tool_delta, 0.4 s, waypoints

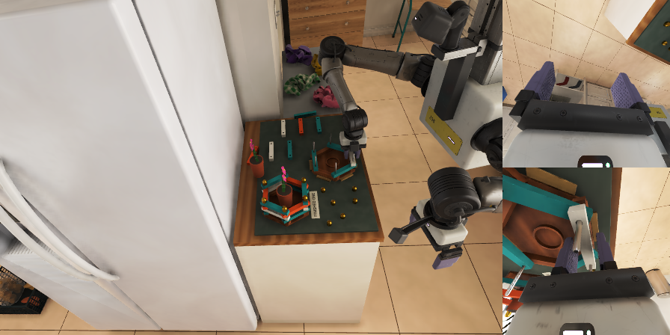R 264 970 959, 0 100 0, 100 0 -5, 33. L 295 689 380, 0 100 0, -15 0 99, 94. Base. Camera 1036, -11 71 69, 99 15 0

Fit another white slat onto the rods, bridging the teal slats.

R508490451
